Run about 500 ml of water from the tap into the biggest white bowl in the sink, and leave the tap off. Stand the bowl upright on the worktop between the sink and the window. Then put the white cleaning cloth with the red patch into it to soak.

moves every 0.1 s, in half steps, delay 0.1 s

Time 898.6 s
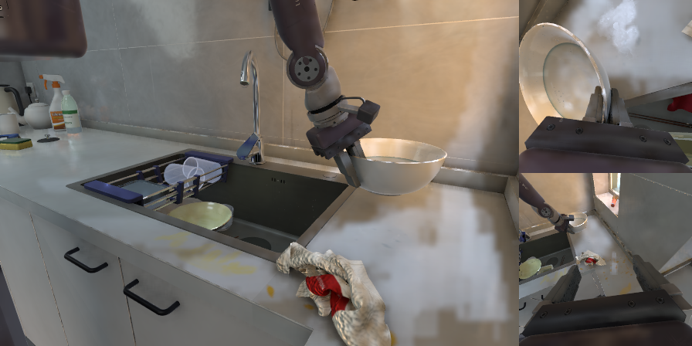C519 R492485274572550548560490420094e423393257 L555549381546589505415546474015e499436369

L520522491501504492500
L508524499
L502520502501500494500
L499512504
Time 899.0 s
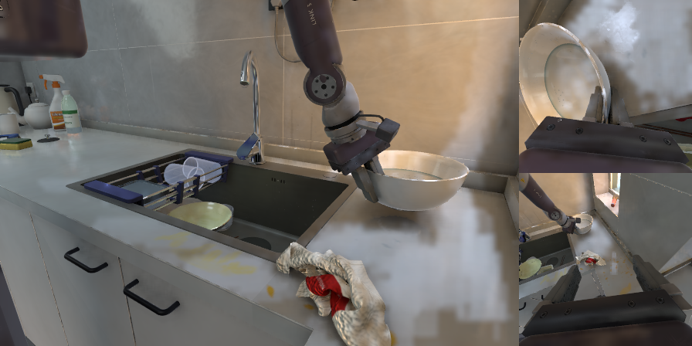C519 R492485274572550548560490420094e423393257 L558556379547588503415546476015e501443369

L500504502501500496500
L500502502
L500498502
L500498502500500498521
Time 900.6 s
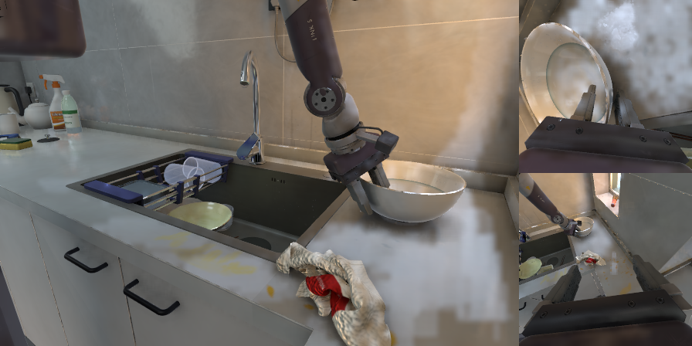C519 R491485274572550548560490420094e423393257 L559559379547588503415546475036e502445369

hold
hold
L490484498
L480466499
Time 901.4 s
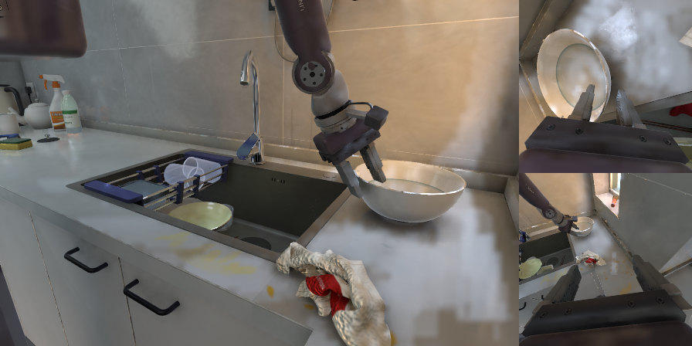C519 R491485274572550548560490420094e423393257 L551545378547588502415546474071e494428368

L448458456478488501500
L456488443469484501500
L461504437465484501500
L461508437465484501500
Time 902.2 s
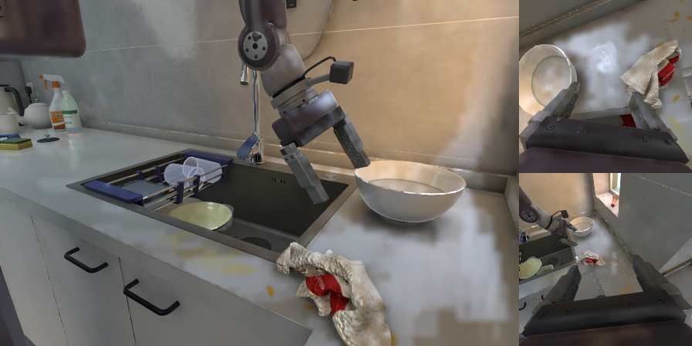C519 R491485274572550548560490420094e423393257 L533539356551583477426529439092e493423366

L461506437465484501500
L463506440466484499500
L463506442466484499500e494532485
Re498502502 L466504446468484499500e483532481
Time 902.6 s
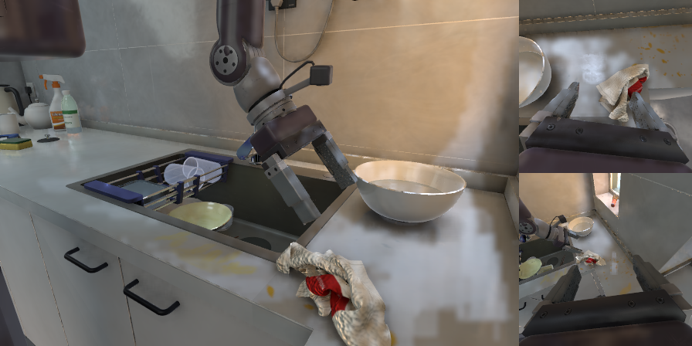C519 R491485274572550548560490420094e423394257 L526541343555576465435512425092e493429363

Re502500500 L474502458476488498500e483524481
Re504498499 L482500473484492500500e488516488
L490500486
hold
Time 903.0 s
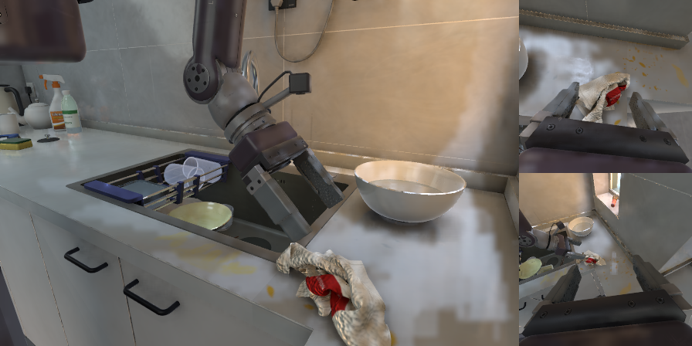C519 R491485274572550548560490420094e423393257 L521542335558570458442500419092e491432360

hold
hold
L502510498
L507522495
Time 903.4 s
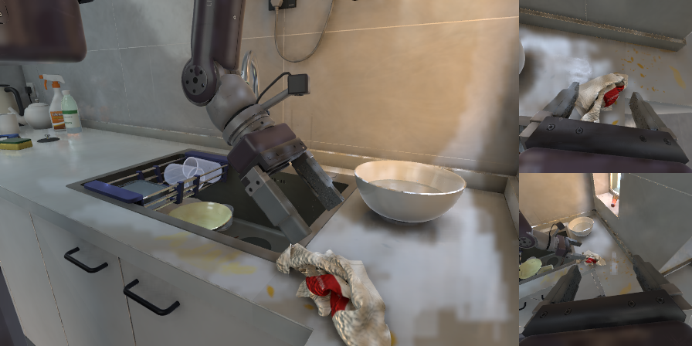C519 R491485274572550548560490420094e423393257 L522542335558570458442500419092e491433360

L509534493
L513542494
L515544494
L513544494
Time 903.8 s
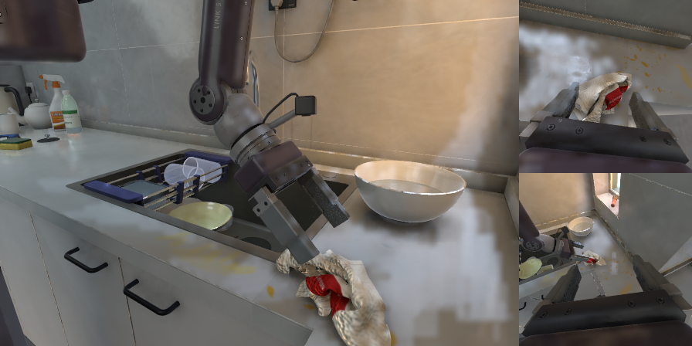C519 R491485274572550548560490420094e423393257 L525550333558570458441500419092e494442358

L513544494
L513542494
L511536494
L509526495
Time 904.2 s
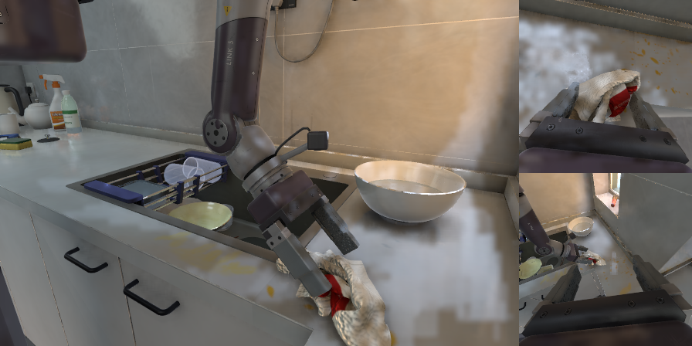C519 R491485274572550548560490420094e423393257 L528560332558570458441500419092e495452357

Re502500500 L502512498e472516496
hold
hold
L498498500500500500490
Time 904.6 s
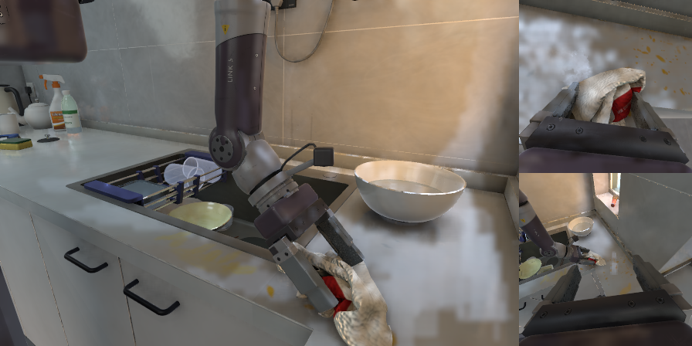C519 R491485274572550548560490420094e423393257 L529563332558570458441500419092e492454356

L500498500500500500490
L498498500500500500490
L498498500500500498490
L498498500500500498490
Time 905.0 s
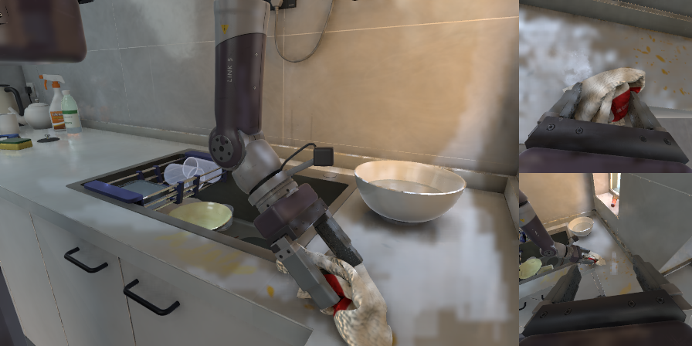C519 R491485274572550548560490420094e423393257 L529563331558570458441500419072e492454356

L498498502500500500490
L498498502500500500490
L498498500500500500490
L498498500500500500490
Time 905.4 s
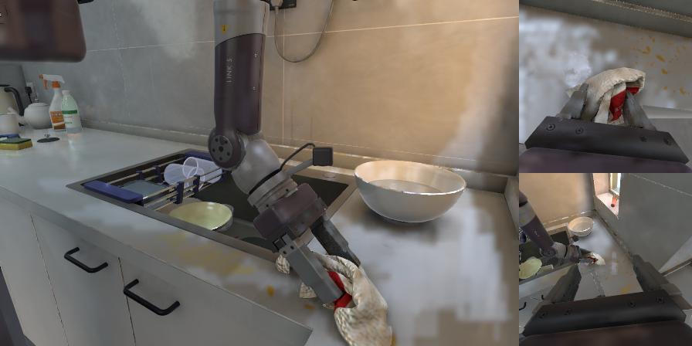C519 R491485274572550548560490420094e423393257 L529563332558569458441500419052e492454356

L498498500500500500490
L498498500500500500490
L498498500500500500490
L498498500500500500490
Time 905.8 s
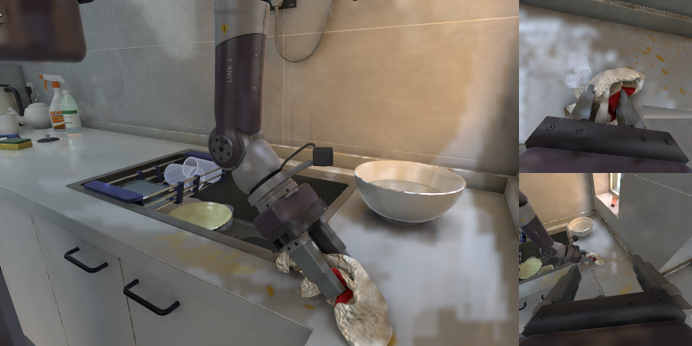C519 R491485274572550548560490420094e423393257 L529563332558570458441499419033e492454356

L498498500500500500490
L498498500500500498490
L496498499500500498490
L496498499500500500490
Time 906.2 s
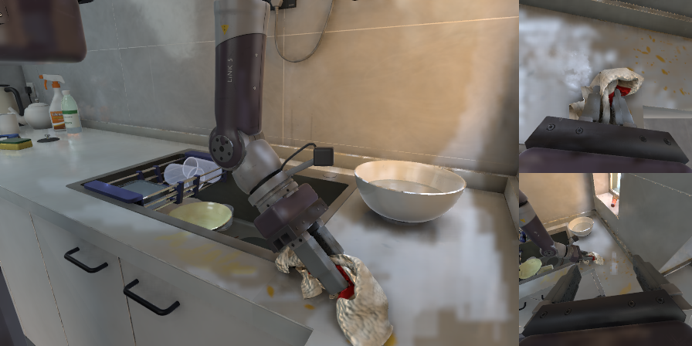C519 R491485274572550548560490420094e423393257 L529563332558569458441500419014e492454356

L498498500500500500493
L498498500500500500493
L498500500500500500495
L498500500500500500495
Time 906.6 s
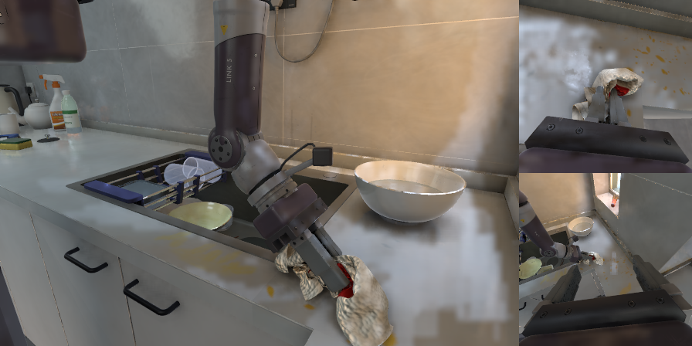C519 R491485274572550548560490420094e423393257 L529563331558569458441500419010e492454356

L498498502500500500495
hold
hold
hold
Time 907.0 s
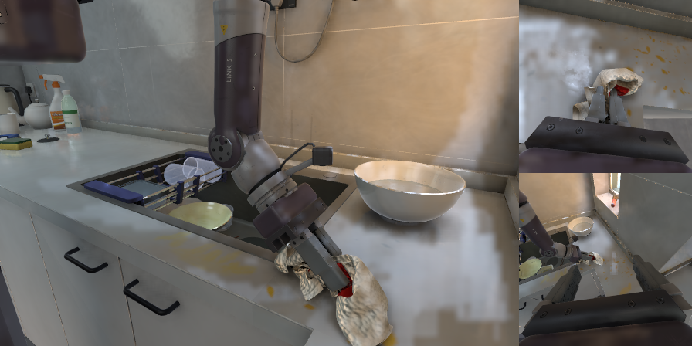C519 R491485274572550548560490420094e423393257 L529563332558569458441500419010e492454356

hold
hold
hold
hold
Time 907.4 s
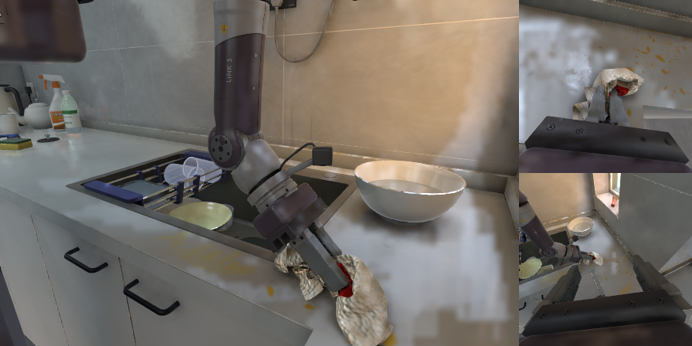C519 R491485274572550548560490420094e423393257 L529563332558569458441500419010e492454356

hold
hold
hold
hold
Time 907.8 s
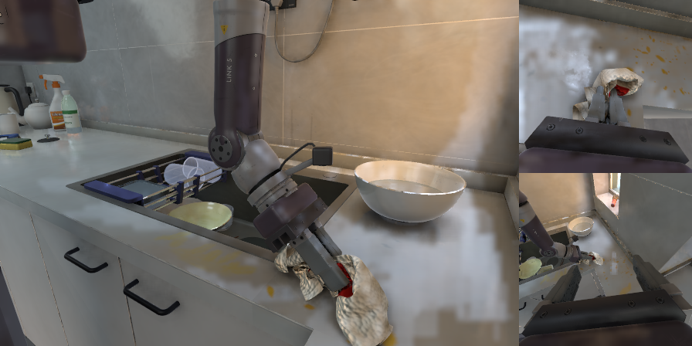C519 R491485274572550548560490420094e423393257 L529563332558569458441500419010e492454356

hold
hold
hold
hold
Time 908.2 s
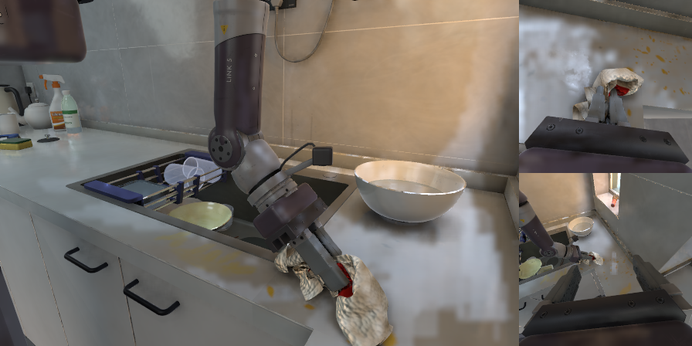C519 R491485274572550548560490420094e423393257 L529563332558569458441500419010e492454356

L498484500502498500500
L498462500502496502500
L498432500500492502500
L498408500500490502500
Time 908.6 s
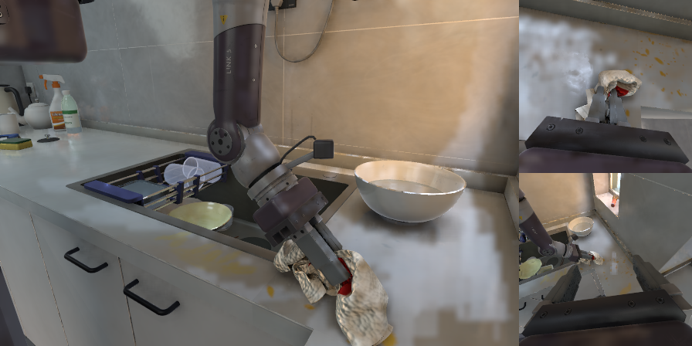C519 R492485274572550548560490420094e423393257 L529558332558570460443500418010e491445355

Re498500500 L500394502502488502500e486394488
L505390507502488502500
L519396521501486504500
L535410538501482506500
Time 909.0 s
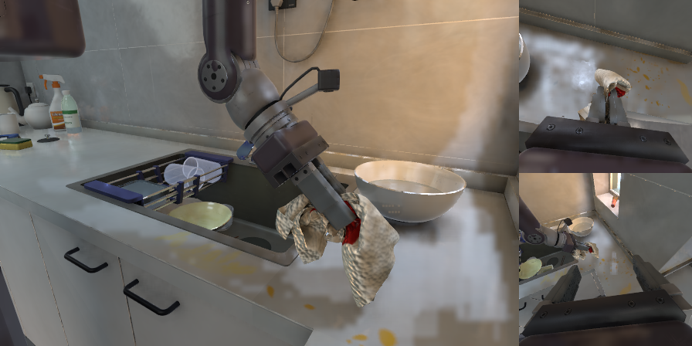C519 R491485274572549548560490420094e423393257 L530536333560572466451500413010e486422353

L554432557501480504500
L566456573501480504500
L573476580503482505500
L576490585503482505500
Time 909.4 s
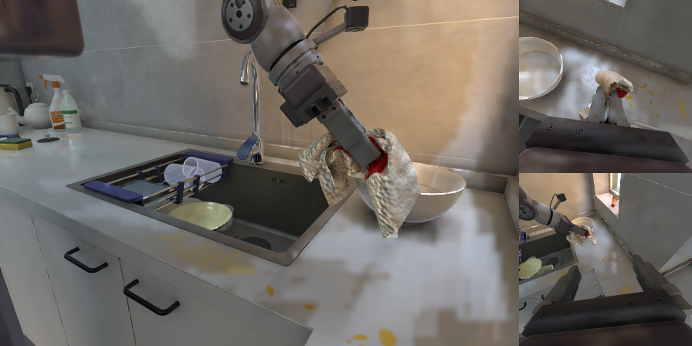C519 R491485274572549548560490420094e423393257 L542523346561575475464498407010e487414359

L576496585503482505500
L574496584503482505500
L574496584504482503500
L572496582504482503500
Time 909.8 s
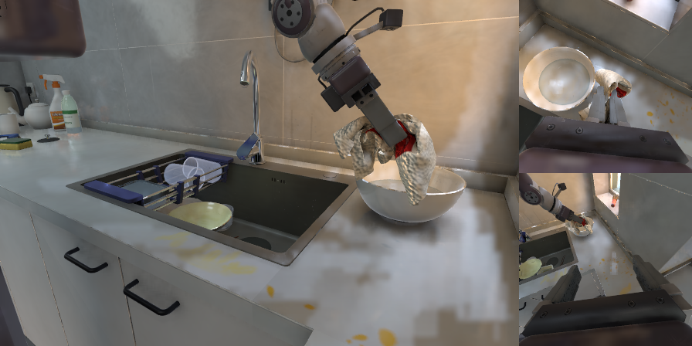C519 R491485274572550548560490420094e423393257 L558523364561578483475499403009e495416367

L571504580504482503500
L567514577504484503500
L552536559502488502500
L533554537502492500500
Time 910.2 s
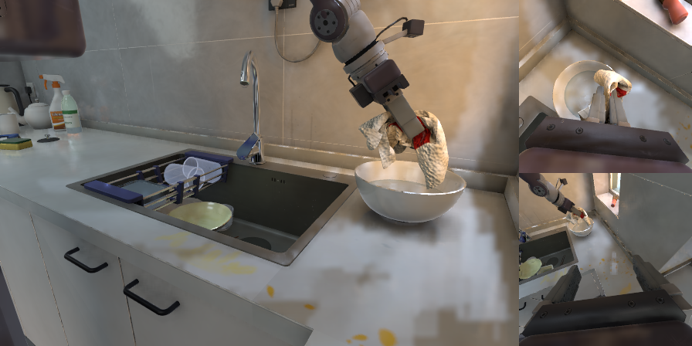C519 R491485274572550548560490420094e423393257 L573526381560580492487500401009e503423374

L515566519502494500500
L503570507
L498572500
L498570498500500498500
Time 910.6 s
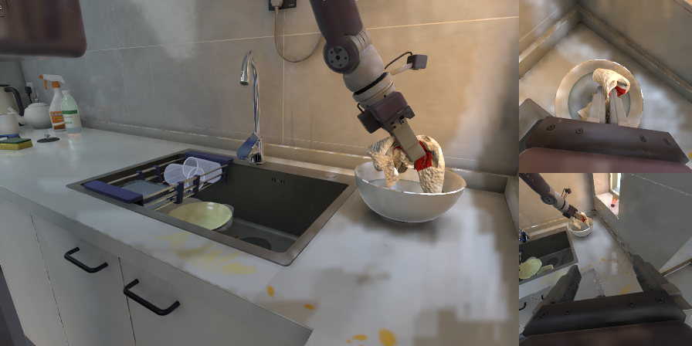C519 R491485274572550548560490420094e423393257 L577541385559580494490500401009e506438375

L498560498
L496544499500500498540
L496522499500500498540
L496504499500500500540
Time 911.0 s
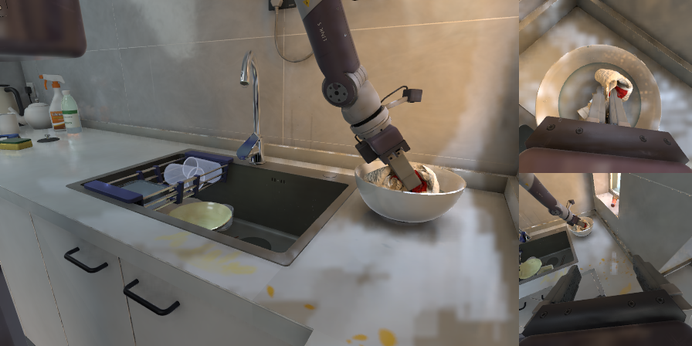C519 R492485274572550548560490420094e423393257 L577553385560580494490500401009e507448376

L496498497500500500540
L496498497500500500540
L498498500500500500540
L498496500500500500525
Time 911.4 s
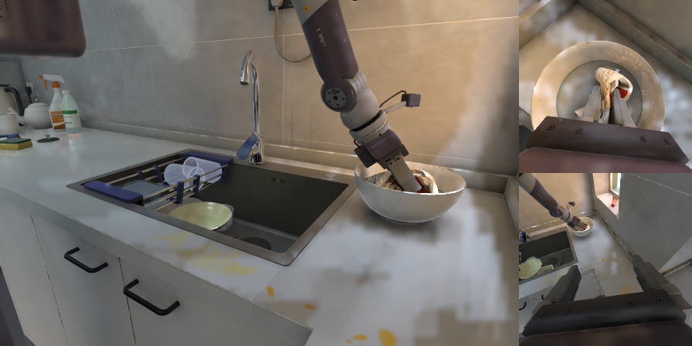C519 R491485274572550548560490420094e423393257 L577553384560580494490500401048e507448376

hold
hold
L496498499
hold
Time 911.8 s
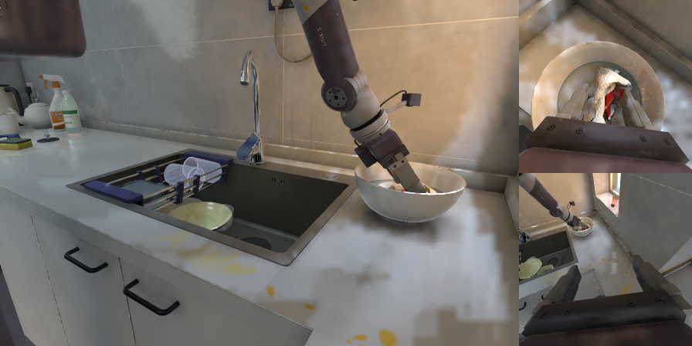C519 R491485274572550548560490420094e423393257 L577553384560580494490500401060e507448376

hold
hold
L496480499
L492460499
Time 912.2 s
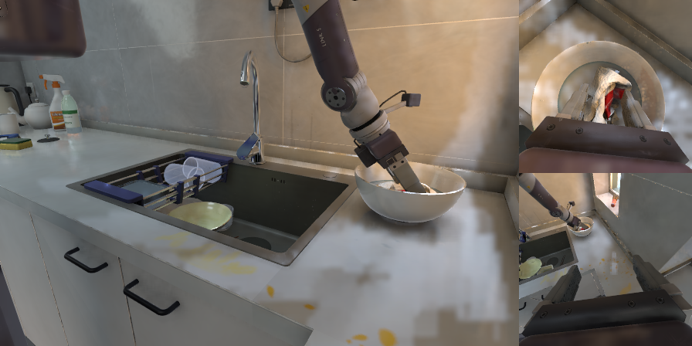C519 R491485274572550548560490420094e423393257 L576553384559580494490500401060e507446376

L486430496
L475408492
L457400489
L440408485500500500500
